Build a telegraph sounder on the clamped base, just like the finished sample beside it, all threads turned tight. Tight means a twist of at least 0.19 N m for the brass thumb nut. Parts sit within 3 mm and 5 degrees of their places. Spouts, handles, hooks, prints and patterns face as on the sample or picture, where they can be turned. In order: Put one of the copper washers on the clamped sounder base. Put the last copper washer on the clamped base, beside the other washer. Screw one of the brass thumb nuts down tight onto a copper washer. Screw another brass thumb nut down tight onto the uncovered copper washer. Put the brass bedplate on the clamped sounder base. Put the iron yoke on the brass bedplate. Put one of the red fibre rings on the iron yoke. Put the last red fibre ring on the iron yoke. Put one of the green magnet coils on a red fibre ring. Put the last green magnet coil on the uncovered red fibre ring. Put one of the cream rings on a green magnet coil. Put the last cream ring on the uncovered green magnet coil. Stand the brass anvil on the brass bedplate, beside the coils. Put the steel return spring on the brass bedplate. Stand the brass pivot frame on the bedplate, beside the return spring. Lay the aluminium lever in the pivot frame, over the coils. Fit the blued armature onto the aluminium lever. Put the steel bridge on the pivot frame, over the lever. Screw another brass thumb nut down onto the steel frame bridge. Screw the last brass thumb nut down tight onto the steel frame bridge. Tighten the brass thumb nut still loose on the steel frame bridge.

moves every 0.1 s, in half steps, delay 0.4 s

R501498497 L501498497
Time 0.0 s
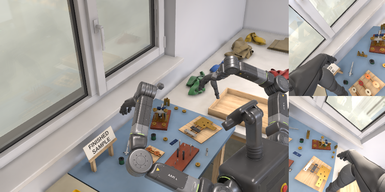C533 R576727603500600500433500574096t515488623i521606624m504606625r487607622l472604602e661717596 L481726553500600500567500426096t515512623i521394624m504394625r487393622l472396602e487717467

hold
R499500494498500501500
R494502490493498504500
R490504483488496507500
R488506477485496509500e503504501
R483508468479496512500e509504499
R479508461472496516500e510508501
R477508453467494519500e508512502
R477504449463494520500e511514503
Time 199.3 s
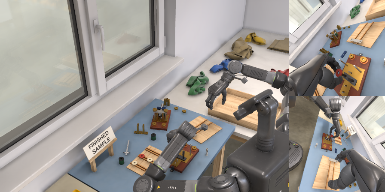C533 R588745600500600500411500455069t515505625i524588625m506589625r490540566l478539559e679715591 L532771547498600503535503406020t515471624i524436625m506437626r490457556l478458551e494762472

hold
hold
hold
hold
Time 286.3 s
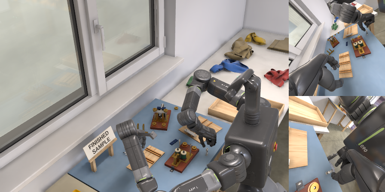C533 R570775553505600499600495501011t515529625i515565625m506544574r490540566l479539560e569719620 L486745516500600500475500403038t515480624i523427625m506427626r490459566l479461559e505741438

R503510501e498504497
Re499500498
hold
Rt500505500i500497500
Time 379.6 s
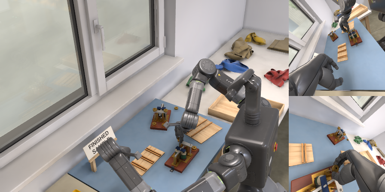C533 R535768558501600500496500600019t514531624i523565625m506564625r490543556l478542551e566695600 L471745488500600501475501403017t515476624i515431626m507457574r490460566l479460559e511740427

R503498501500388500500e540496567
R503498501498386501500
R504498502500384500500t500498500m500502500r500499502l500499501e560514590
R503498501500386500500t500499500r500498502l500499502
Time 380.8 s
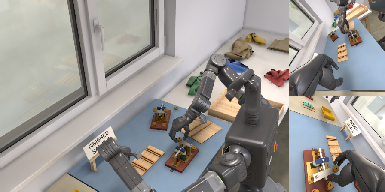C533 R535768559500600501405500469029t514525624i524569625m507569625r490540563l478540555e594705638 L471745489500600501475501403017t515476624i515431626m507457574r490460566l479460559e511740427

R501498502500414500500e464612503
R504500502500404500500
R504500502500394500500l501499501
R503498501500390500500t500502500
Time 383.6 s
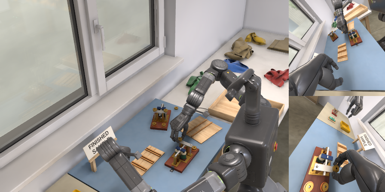C533 R535768559500600500410500456018t514531624i524563625m506564625r490543556l478542551e594711640 L471744488500600501475501403017t515476624i515431626m507457574r490460566l479460559e511739427

R501498502501616502500t503509498m500497499
R500496500500616500500t507509498i499497499e425476401
R501496497500616500500t511510498i499496499e441466400
R500498496500616500500t513508499e460446393
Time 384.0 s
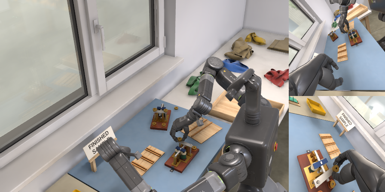C533 R535768559500600500403500526018t511530624i524563625m507563624r490543556l478542551e581704628 L471745488500600501475501403017t515476624i515431626m507457574r490460566l479460559e511740427

R498498492498616501500t510505500e476444400
R497496495498598501500t503502500i500499500
R496498498498566501500t497500500i501500500e479514473
R497498502498524501500t498499500i500500499m500501500e486526504
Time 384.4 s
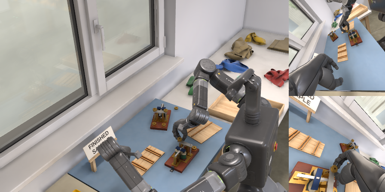C533 R536768560501600500454500589013t507534623i523563625m507561624r490543556l478542551e570696608 L471745489500600501475501403017t515476624i515431626m507457574r490460566l479460559e511740427

R498500501497488499500t500498500i500501500m500502500
R500500500497446499500t501498500i500503500m500503500
R502500499499410498500t502497500i500504500m500504500
R504498500499390498500t507493500i500504500m500505500r500498504l500499501
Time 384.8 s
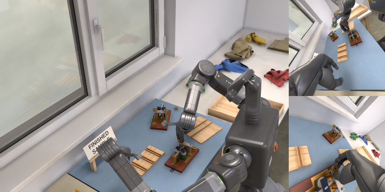C533 R535768559500600501500499600015t504532623i524564625m507562624r490543556l478542551e566695600 L471745488500600501475501403017t515476624i515431626m507457574r490460566l479460559e511740427

R504498500499384498500t510493501m500504501r500499503l501498505e549500578
R503498501498384501500t508496501m500503501r500498507l500499504
R503498501498386501500l500499502e567524593
R504500500500386500500i500501500r500500504l500500502
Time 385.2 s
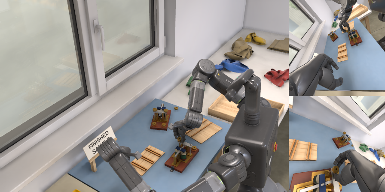C533 R535768559500600500447500585025t506528623i523568625m507566624r490542557l478541551e571695609 L471745488500600501475501403017t515476624i515431626m507457574r490460566l479460559e511740427

R503500501500388500500t501500500r500500502e574542586
R503500501498396501500r500500502
R501498502497408499500l500500502
R501498502497416499500r500500501
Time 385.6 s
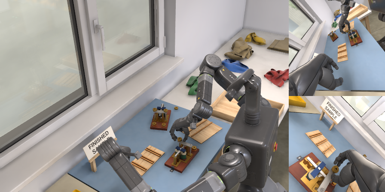C533 R535768559501600501400500508031t514524624i524569625m507569625r490541564l478540556e584699628 L471745489500600501475501403017t515476624i515431626m507457574r490460566l479460559e511740427

R501496502498420501500
R501498502498420501500l501500501
R500498500500420500500e483576510
R501498502500414500500e463612501
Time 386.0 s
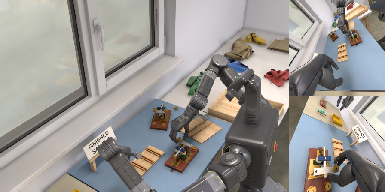C533 R535768559500600500417501444031t515524624i524570625m507569625r490540566l478540558e595707639 L471745488500600501475501403017t515476624i515431626m507457574r490460566l479460559e511740427

R504500502500404500500l500499501
R504500502500396500500
R502498499500390500500i500501500
R503498498500404500500t500504500i500497500m500495500
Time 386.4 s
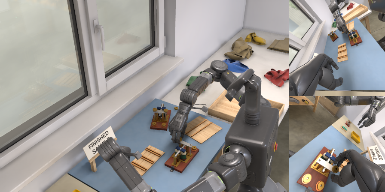C533 R535768559500600501455501411031t515524624i524570625m507569625r490540566l479540559e593723641 L471745488500600501475501403017t515476624i515431626m507457574r490460566l479460559e511740427

R504498500500432500500i500501500
R504498502500472500500t500504500m500495500
R502500503500510500500t500503500
R504500502501552502500t500503500e537490531
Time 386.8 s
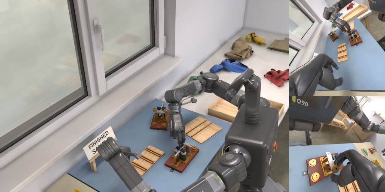C533 R535768559500600500526500404030t515524624i523570625m507568625r490540566l479539560e580732633 L471745488500600501475501403017t515476624i515431626m507457574r490460566l479460559e511740427

R503500501501590502500t500504499i500498500m500497499
R503500501501604502500t502515496i499492499m499491497r500500498l501501498
R503500501500604500500t504526490i499487497m499486494r500500497e562448538
R503498501498598501500t504527490i499488497m499485493r500500497l501500497
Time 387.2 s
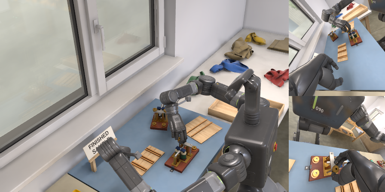C533 R535768559500600500524500403025t515528624i523572625m507564625r490540566l479539560e581732634 L471745488500600501475501403017t515476624i515431626m507457574r490460566l479460559e511740427

R502496499499592503500t503526490i499490498m499483493r500500497l500500497
R503496498499588503500i499491497r500500497
R503496498498586501500t502523491i499492497m500486494r500500497l500500498e503440489
R503496498498584501500t502520493i499494498m500489496r500500497l501501498
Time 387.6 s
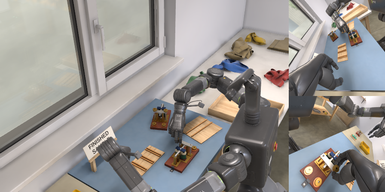C533 R535768559501600501453501412017t515532623i523565624m506563625r490540563l479539557e593723642 L471745489500600501475501403017t515476624i515431626m507457574r490460566l479460559e511740427

R503496498501584502500t502517495i499495499m500491497l501501498
R502496496501590502500t501515495i499496499m500491496r500501497l500501498e448462456
R501498497500602500500t501513496i499497499m500492496l500500498
R500498500500610500500t501511497m500493497l500501498e421454414
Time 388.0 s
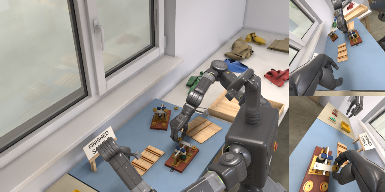C533 R535768559501600500410501455017t515532624i524565624m506562625r490540560l479540554e594713640 L471745488500600501475501403017t515476624i515431626m507457574r490460566l479460559e511740427

R500496500503616501500t502510497i499498499r499501499l500501499
R500496500503616501500t506513496i500497499m500491497
R501496497501616502500t510513497m500493498r500502499e439460394
R500496496501616502500t514512497i499496499e462436392
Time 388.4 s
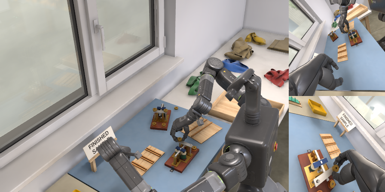C533 R535768559501600499403501524017t511531624i523565624m506562625r490541557l479541552e582705629 L471745488500600501475501403017t515476624i515431626m507457574r490460566l479460559e511740427

R497494495502618503500t512509499i499496500m500497499e476430389
R494494494502598503500t506503500i500498500m501500500
R492496498501570502500t498499500i501500500m500502501r500499500e475518470
R492496502500540500500t498498499i500500499m500502500e478536499
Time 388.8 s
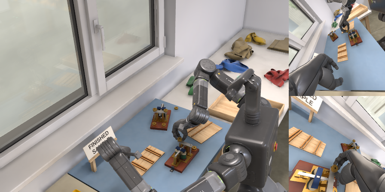C533 R536768560501600499452501588008t507536622i523564624m506556623r490543556l478542551e570696609 L471745489500600501475501403017t515476624i515431626m507457574r490460566l479460559e511740427

R495496503500516500500t499498499i500501499m500502499e488524503
Rt501498500i500503500
Rt501497500i500504500m500503499
R500498500t506493502i500505501m500509501r499500503l500499503
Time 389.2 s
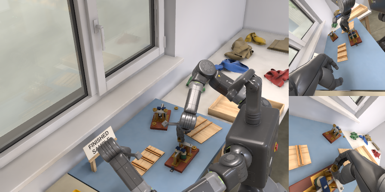C533 R536768559501600500504500600014t504533622i523565624m506559625r490542556l478542551e566696600 L471745488500600501475501403017t515476624i515431626m507457574r490460566l479460559e511740427

Rt510491502i500503501m500511501r500499504
Rt508494502i500501501m500508501r500498507l501497504
Ri500499501m500502501r500499505l501499504
Rt502500500r500500504l500499504
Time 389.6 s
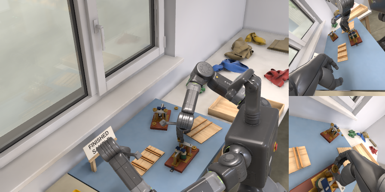C533 R535768559500600500505500600026t508528623i523570624m506566624r490542558l478541553e565697600 L471745488500600501475501403017t515476624i515431626m507457574r490460566l479460559e511740427

Rr500500502
Rr500500502l500500502
R503498501500490500500e505488497
R503498501500472500500t500500501e510482501
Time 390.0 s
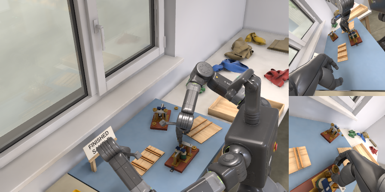C533 R535768559500600500505500600032t514524624i523570626m506571626r490540564l479539557e565697600 L471745488500600501475501403017t515476624i515431626m507457574r490460566l479460559e511740427

R503498501498442501500
R503498501498410501500
R504498502500390500500e538494561
R503496501500386500500
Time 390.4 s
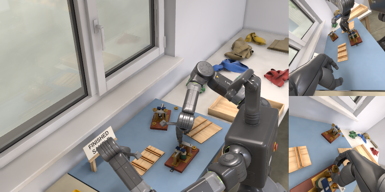C533 R535768559500600500491500600031t515524624i523570626m506570626r490540566l478539559e566695600 L471745488500600501475501403017t515476624i515431626m507457574r490460566l479460559e511740427

R504498502500384500500t496501499e558510586
R508500505500384500500t492501499
R510500508500386500500
R506498506500390500500t490499500e573542587
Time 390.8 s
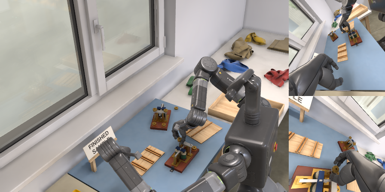C533 R535768558500600500431501572032t522523625i523570626m506570626r490541566l478539559e574694612 L471745488500600501475501403017t515476624i515431626m507457574r490460566l479460559e511740427

R501500502500398500500t495499500e562538565
R499498498498408501500t499499500
R500498500497414499500t502499500
R500498500497418499500t503500501
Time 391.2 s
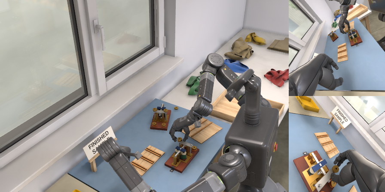C533 R536768559501600501400501499030t514525624i523570626m506570626r490541566l478539559e588700632 L471744489500600501475501403017t515476624i515431626m507457574r490460566l479460559e511740427

R501498502498420501500
R503498501498424501500t501500500e490568515
R503498501500416500500e469604507
R501500502500408500500e453618491
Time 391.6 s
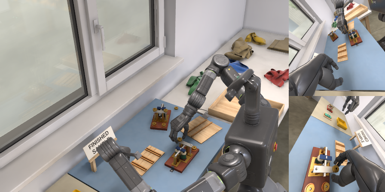C533 R535768559501600501420501440032t514524624i523570626m506570626r490540566l478539559e596708640 L471745488500600501475501403017t515476624i515431626m507457574r490460566l479460559e511740427

R501500502500408500500t500506500i500494500m500495500
R503498501498426501500t500505500m500494500
R504498500500458500500t500505500i500495500m500494500
R505498501501500502500t501505499i500496499m500497499
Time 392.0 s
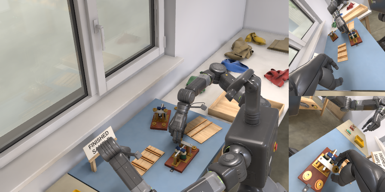C533 R535768559501600500468501405031t515524624i523570626m506570626r490540566l478539559e591726641 L471745488500600501475501403017t515476624i515431626m507457574r490460566l479460559e511740427

R504498502501538502500t501512496i499492497m500496497r500500498l501500498
R504498502501570502500t502518494i499490496m500494496r500500497e540468525
R503498501500588500500t502513496i499492498m500495498r500500497l501500497e545446525
R504496500500592500500t503516495i499492498m500493498r500500497
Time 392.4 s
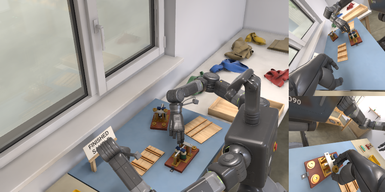C533 R535768559500600500498500400022t515528625i524566626m506564626r490540566l478539559e586732638 L471745488500600501475501403017t515476624i515431626m507457574r490460566l479460559e511740427

R502496499498588501500t504519494i499490497m500491497r500500497l501500498
R502498499499588503500r500500497l500500498e505464497
R503498501501590502500t505517495r500500497l500500498e484482489
R503496501500592500500t504516495i498492498m499493497l500500498
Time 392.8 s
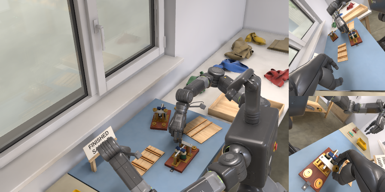C533 R535768559501600501445501416017t513531623i524563625m506564624r490540562l479539556e594723642 L471745489500600501475501403017t515476624i515431626m507457574r490460566l479460559e511740427

R502498499500598500500t504514496i498493498m499493498r500501497l500501498
R502498499501606502500t504513496m500494498
R503496501501612502500i499493498m500495498l500501499
R501496502500614500500t503512497i499494498r499501499l500501499e418464414
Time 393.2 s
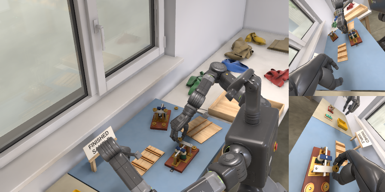C533 R535768559501600500406501466017t514531624i524563625m506563624r490540559l479539554e591718640 L471745488500600501475501403017t515476624i515431626m507457574r490460566l479460559e511740427

R502496499500614500500t507511497m500496498e433434398
R501496497502616499500t511511498m500498500r500501499l500501499e449406383
R501496497502616499500t515509499r500502499e469400381
R500498496500618500500t510507499i499494499r500501500e479422389
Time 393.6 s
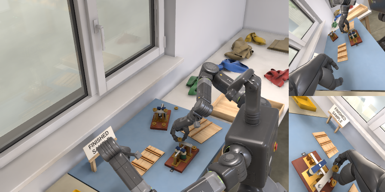C533 R535768559500600499409501542016t509531623i524563625m506561624r490541557l478541552e576711626 L471745488500600501475501403017t515476624i515431626m507457574r490460566l479460559e511740427

R496496498501602502500t504504499i499496499
R496498500501574502500t497501499i500499499m500500499r500499500e476514468
R496498500500532500500t498500499i500500499m500501499r500499500e483528499
R498498501497488499500t500499500i500501500m500502500e502500503
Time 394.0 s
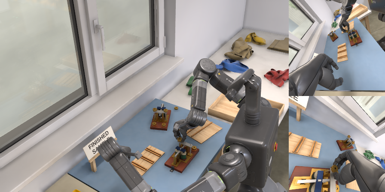C533 R536768559500600500469500595015t510532623i524563625m506560624r490543556l478542551e569693604 L471744488500600501475501403017t515476624i515431626m507457574r490460566l479460559e511740427

R500498500497446499500t502498500i500502500m500502500e521474511
R502498499499412498500t502497500i500504500m500503500
R504498500499392498500t507495501i500504500m500506500r500498503l500498504
R504498502500386500500t508494501i500504500m501507501r500499506l500499503
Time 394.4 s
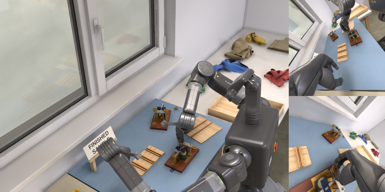C533 R535768559500600500495500600017t504531622i524564625m506562624r490542556l478542551e567694600 L471745489500600501475501403017t515476624i515431626m507457574r490460566l479460559e511740427

R504498502500384500500t506496501l501498506
R503498501500384500500t504498501m500502501r500500503l501499504
R503498501498386501500i500501501r500500502l500500503
R503498501498392501500r500500502l500500502
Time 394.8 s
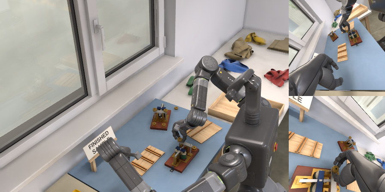C533 R535768559500600500431500572028t511526623i524568625m506568624r490540559l478540554e574692612 L471745488500600501475501403017t515476624i515431626m507457574r490460566l479460559e511740427

R503500501500398500500r500500502e564542569
R502498499500408500500r500500502
R502498499497414499500r500500502l501500501
R501498502497420499500
